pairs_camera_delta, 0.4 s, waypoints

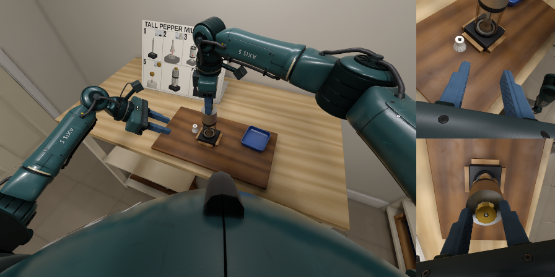R 3 -106 562, 0 62 78, -12 78 -62, 35. L -139 -44 583, 75 28 60, 20 77 -60, 40. Base. Head 4 52. Camera 563, 0 -61 -79

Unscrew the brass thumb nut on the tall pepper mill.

R: position x=+0 y=+0 z=+0 grip=-35 | L: position x=+0 y=+0 z=+0 | base forward=+0 left=+0 turn_left=+0.0
